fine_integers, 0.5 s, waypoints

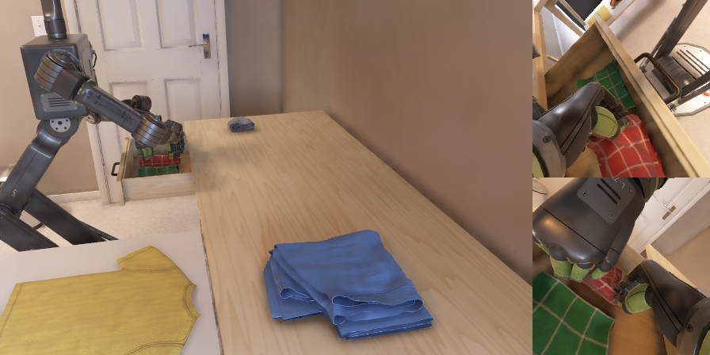R 352 135 722, 0 26 -96, 1 96 26, 0, tips 16 36 124, 22 49 125, 3 49 126, -13 47 122, -28 49 109. L 234 133 725, -2 27 -96, 1 96 27, 0, tips 15 -33 124, 21 -47 124, 2 -47 125, -12 -47 122, -27 -49 109. Base. Camera 364 -1709 1423, 19 89 -41, 98 -22 -2
35234,13492,72224,-187,-31128,-4196,0,1593,3612,12385,2205,4936,12540,287,4875,12617,-1269,4720,12205,-2766,4872,10922,23445,13335,72505,-70,-30930,-4284,0,1506,-3341,12353,2102,-4661,12440,240,-4663,12500,-1220,-4732,12177,-2722,-4920,10920,0,0,0

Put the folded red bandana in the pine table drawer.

35286,11660,70307,-187,-30982,-5050,46,1935,7080,10672,1799,2814,11489,491,3669,11998,-1268,4758,12203,-2768,4956,10917,23358,11478,70497,-52,-30834,-5214,0,1905,-6767,10736,1880,-2792,11475,558,-3665,11910,-1219,-4763,12178,-2725,-4992,10918,-9,1,0
